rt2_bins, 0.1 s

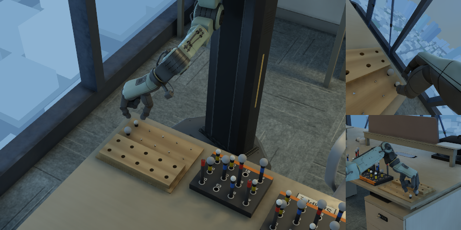R 453 64 61, 5 -4 -100, 71 -70 6, 17, tips 19 31 148, 20 81 150, 8 53 89, -13 49 79. Camera 1146 1079 1204, -47 -56 -68, -76 64 0

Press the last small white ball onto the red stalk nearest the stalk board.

0 129 128 128 128 128 128 217 128 128 128 128 128 128 128 128 128 128 128 128
